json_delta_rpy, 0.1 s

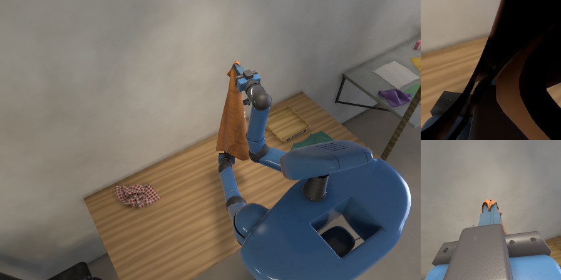R 644 -107 1760, 98 -17 3, -17 -99 0, 3. L 751 -133 1032, 69 -55 -47, -62 -79 1, 2. Base. Camera -347 618 2741, 56 -32 -77, -53 -85 -3

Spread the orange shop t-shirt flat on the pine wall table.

{"right": {"grip": 0.00}, "left": {"grip": 0.00}}
